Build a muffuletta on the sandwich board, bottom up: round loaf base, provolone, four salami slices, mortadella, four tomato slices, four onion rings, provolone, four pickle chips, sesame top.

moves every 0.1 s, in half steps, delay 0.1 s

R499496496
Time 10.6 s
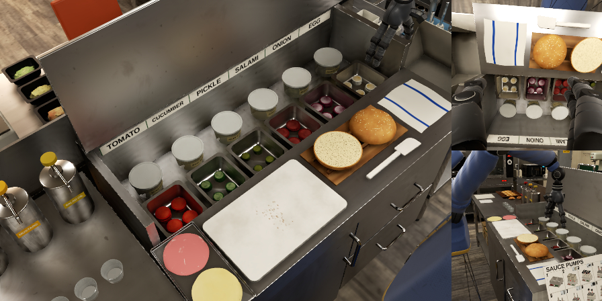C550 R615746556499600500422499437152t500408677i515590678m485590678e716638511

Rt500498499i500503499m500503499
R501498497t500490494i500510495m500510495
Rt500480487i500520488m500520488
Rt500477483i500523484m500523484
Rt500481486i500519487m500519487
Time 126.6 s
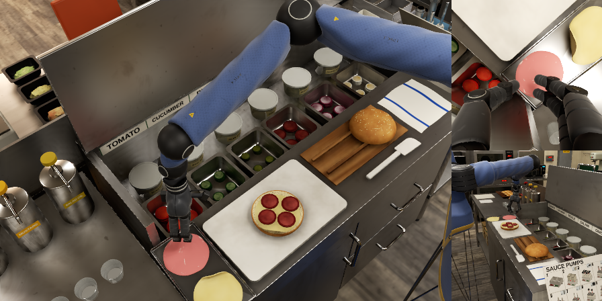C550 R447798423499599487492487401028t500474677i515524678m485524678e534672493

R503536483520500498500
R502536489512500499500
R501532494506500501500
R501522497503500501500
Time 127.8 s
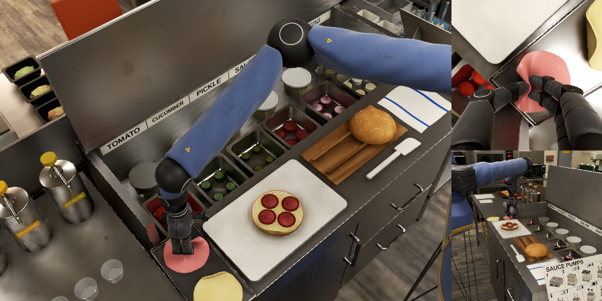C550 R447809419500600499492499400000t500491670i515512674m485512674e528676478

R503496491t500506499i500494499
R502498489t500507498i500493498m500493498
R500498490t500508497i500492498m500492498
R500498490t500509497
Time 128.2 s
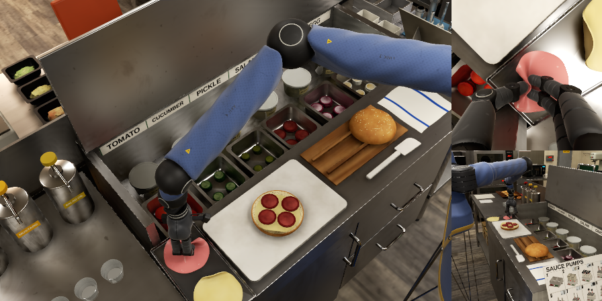C550 R447808417500600500492500400000t500491672i515511675m485510675e528676477

Ri500492497m500492497
R501500494t500510496i500491497m500491497
Rt500510496
hold
Rt500511495i500491496m500490496
Ri500490496
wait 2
R501480487t500510496i500492497m500492497
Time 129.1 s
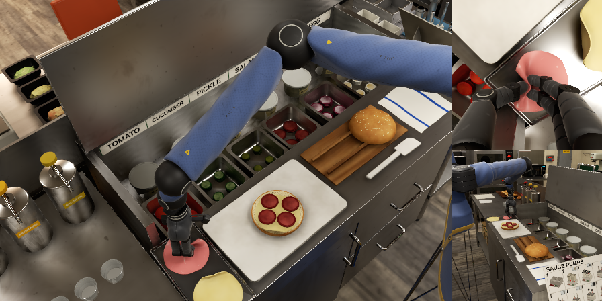C550 R447808417500600500492500400000t500491673i515510676m485509676e527676476

R501460480t500507498i500494498m500494498
R502442479t500506498i500495498m500495498e501468494
R509434484t500504499m500495499e504460499
R521430502500504500500i500495499e511456516
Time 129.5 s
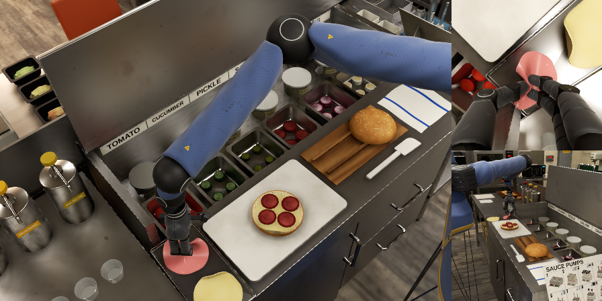C550 R447799413500600499492499400000t500492674i515511676m485510676e528672476

R536430517t500503499i500496499m500496499
R544428528500504500500
R548432535500506500500m500496498
R549432536501506497500t500503499
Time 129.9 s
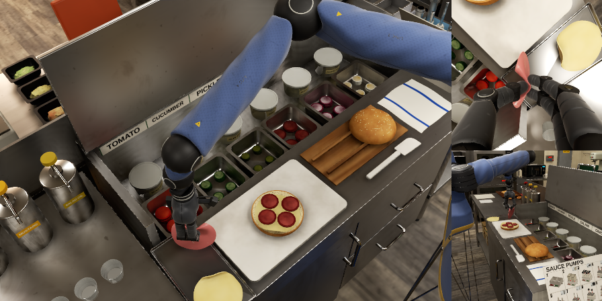C550 R455785418499600500489500401000t500491674i515511677m485510677e532661484

R550432534501506497500m500496499e532454543
R550434534
R554440536501504497500
R563454539501506497500
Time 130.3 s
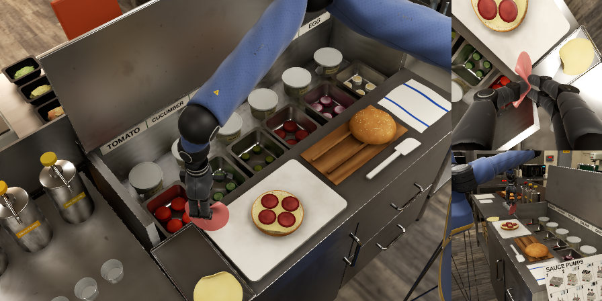C550 R466770426499600500485500401000t500491674i515511677m485510677e540650496

R570470542502506499500
R576488543502504499500
R577500541499504498500t500503499e545500561
R579504540499504498500e548502562
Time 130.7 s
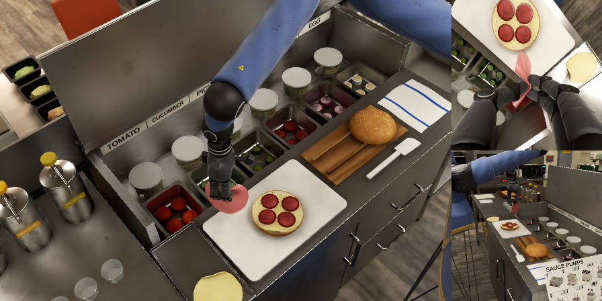C550 R481766436499600500481500402000t500491674i515511677m485510677e550646510

R579504540501504497500e548502559
R579504540501504497500e549506556
R579504540e553508558
R579506540500504500500e556506556
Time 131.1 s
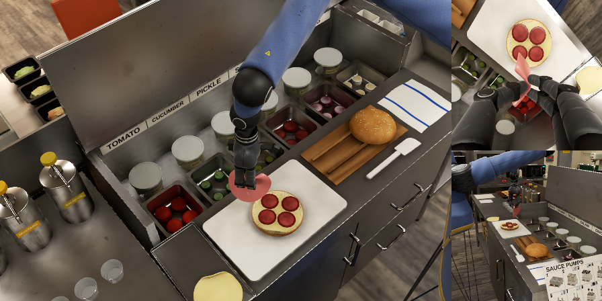C550 R498767446499600500478500402000t500491674i515511677m485510677e561645524

R579506540
R576506540501504497500
R571504536
R558504528501502497500
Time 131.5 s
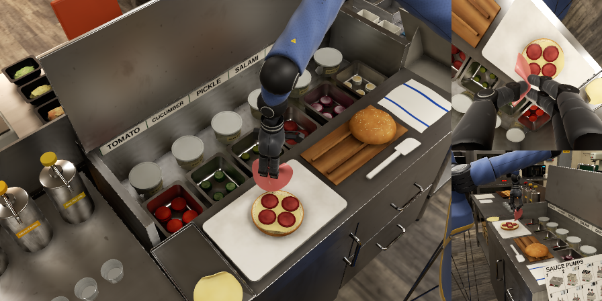C550 R514769456499600500476500403000t500491674i515511677m485510677e574646536

R542502519e535502527
R520500508500502500500
hold
R501496497
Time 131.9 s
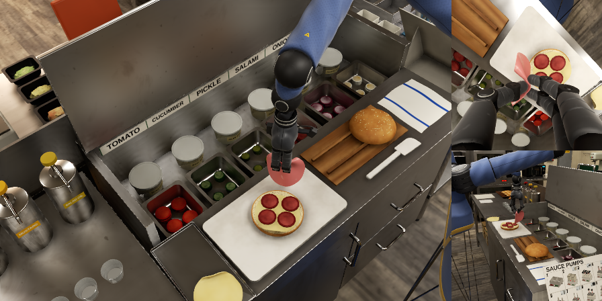C550 R521769460499600500475500403000t500491674i515511677m485510677e581647542

hold
hold
R503510498
R503524498502500499500
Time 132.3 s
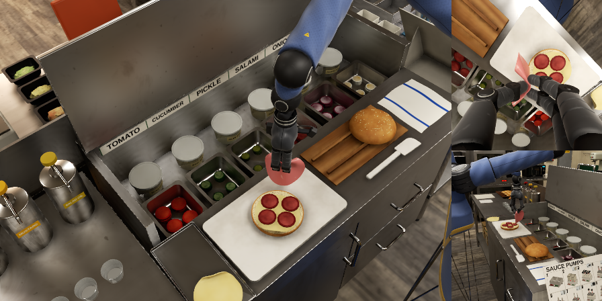C550 R521770460499600500475500403000t500491674i515511677m485510677e581647542

R501532487503500498500
R495530472508500497500
R490532458512500496500e432500447
R486534449513500498500e421472421
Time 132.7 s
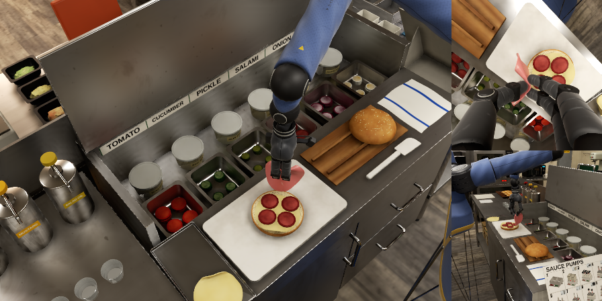C550 R521777457501600504475504403000t500491674i515511677m485510677e575650539

R485538443515500497500e413478409
R485538443517500496500
R487540446518500495500
R486538449518500497500e422522408
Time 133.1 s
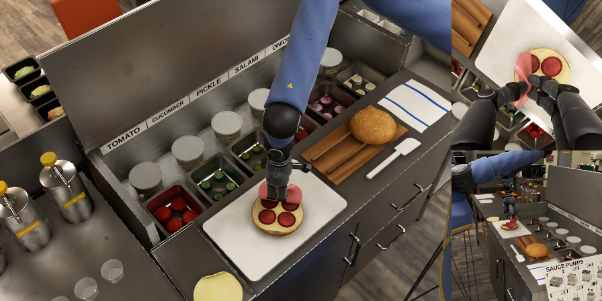C550 R518786445504599515475516405000t500491674i515511677m485510677e557647519

R489536452515500497500e431504400
R490530458515500497500e441488400
R492522467510500498500e458496425
R497518475506500498500e475510461
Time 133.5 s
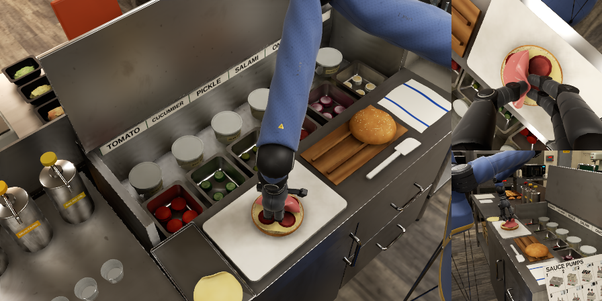C550 R515794436507596527475528407000t500491674i515510677m485510677e542648497

R499510488e489512484
hold
hold
hold
